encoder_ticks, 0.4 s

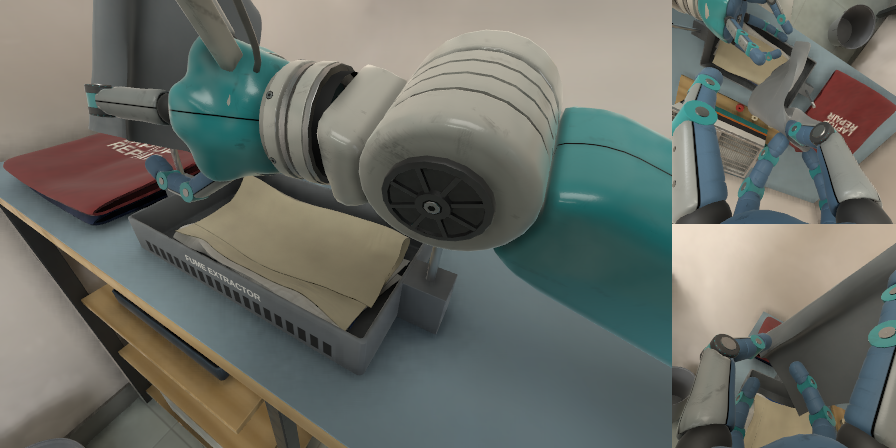R joints 38 8 -58 106 18 -26 124, 366 193 181, 32 95 -4, 91 -32 -27, 28, tips 0 -25 123, 98 0 106, 0 17 123, -46 0 123. L joints 101 60 -65 95 -69 106 -155, 445 215 349, -1 -1 -100, -80 60 0, 0, tips 0 9 124, 75 0 122, 0 -3 117, -36 0 123. Torso joints 430. Base. Head 12 36. Camera 163 18 239, 80 16 -58, 20 -98 0
2479,2136,1388,3252,2252,1757,3457,28,0,-25,123,98,0,106,0,17,123,-46,0,123,3193,2732,1311,3132,1264,3248,280,0,0,9,124,75,0,122,0,-3,117,-36,0,123,430,0,0,2048,2179,2452

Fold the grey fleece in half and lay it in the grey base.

2473,2099,1378,3204,2177,1803,3400,28,0,-25,123,98,0,106,0,17,123,-46,0,123,3193,2732,1311,3132,1264,3248,280,0,0,1,120,76,0,122,0,7,110,-36,0,124,430,0,0,2048,2179,2452
